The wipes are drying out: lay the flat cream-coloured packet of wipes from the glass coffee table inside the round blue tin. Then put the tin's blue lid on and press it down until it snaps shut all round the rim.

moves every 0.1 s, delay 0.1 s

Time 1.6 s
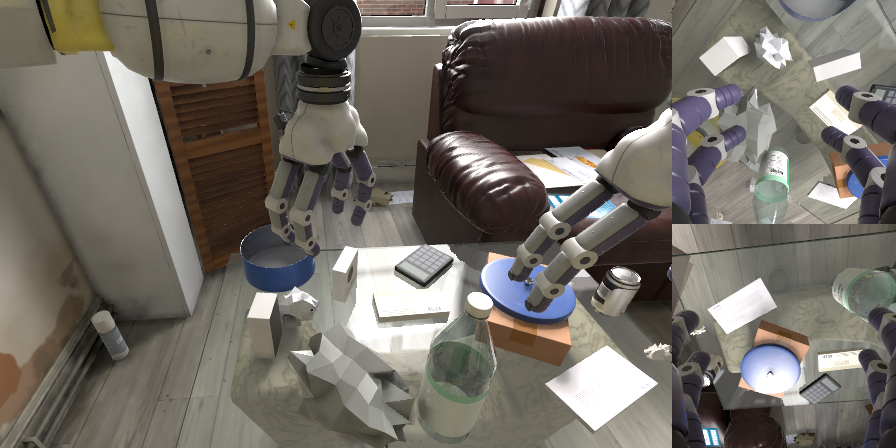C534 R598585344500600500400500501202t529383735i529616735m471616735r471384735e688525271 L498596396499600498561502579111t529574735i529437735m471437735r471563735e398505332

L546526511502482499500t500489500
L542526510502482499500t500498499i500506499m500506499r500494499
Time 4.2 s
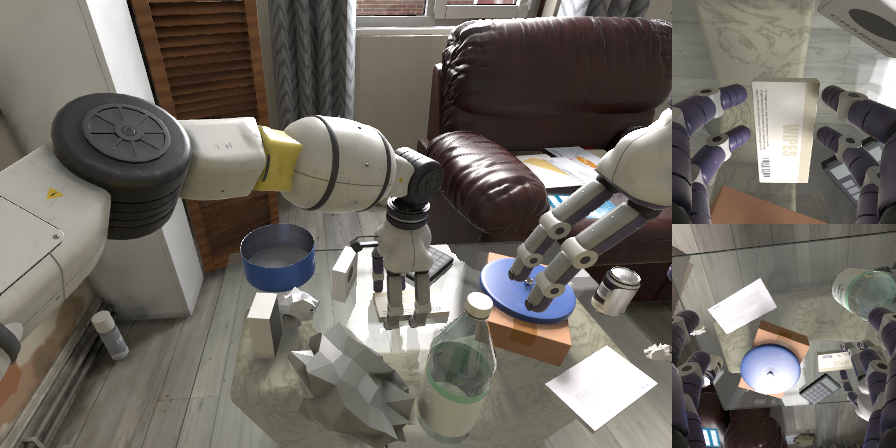C534 R598585344500600500400500501202t529383735i529616735m471616735r471384735e688525271 L537658404500600500489500599090t529558734i529442735m471442735r471558734e444540340

L500500500
Lt500494500i500506500m500506500r500494500
Lt500488500i500512500m500512500r500488500
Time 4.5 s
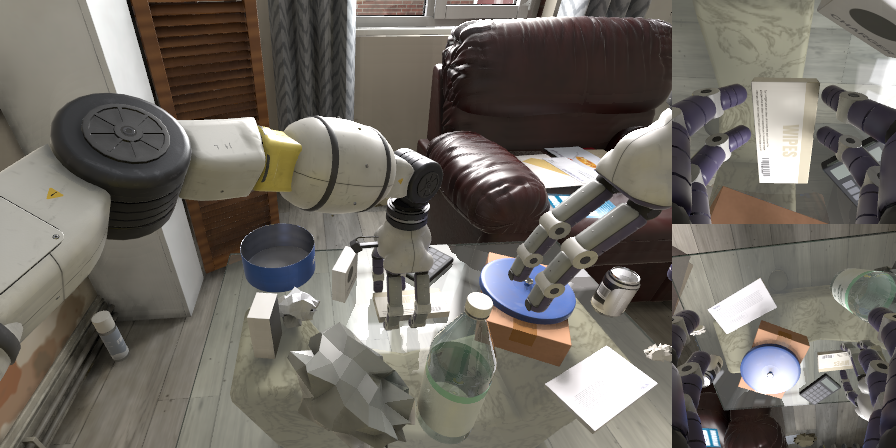C534 R598585344500600500400500501202t529383735i529616735m471616735r471384735e688525271 L537658404500600500489500599090t529558734i529442735m471442735r471558734e444540340

Lt500488500i500512500m500512500r500488500
Lt500498500i500503500m500503500r500497500
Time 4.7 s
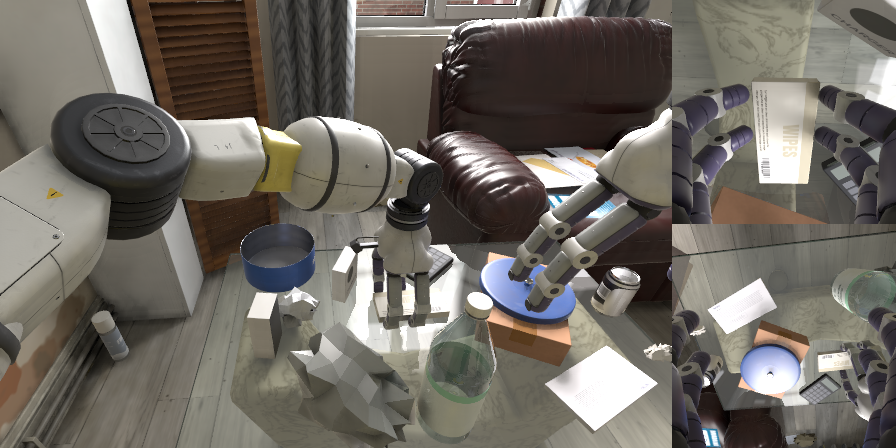C534 R598585344500600500400500501202t529383735i529616735m471616735r471384735e688525271 L537658404500600500489500599079t529552735i529447735m471447735r471553735e444540340

Lt500492498i500513497m500513497r500488497
Lt500484496i500525494m500524494r500476494
L500498500t500480495i500531492m500530492r500470492
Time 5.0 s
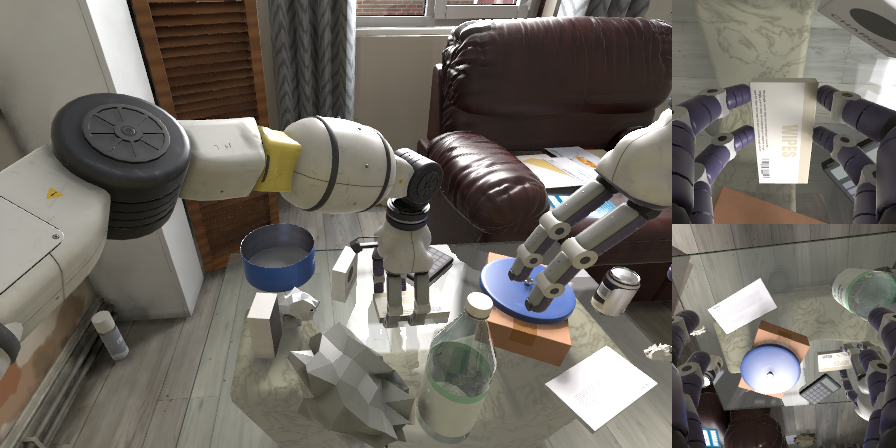C534 R598585344500600500400500501202t529383735i529616735m471616735r471384735e688525271 L537658404500600500489500599075t529550735i529449735m471450735r471550734e444540340

L500488500i500530492
L500475500
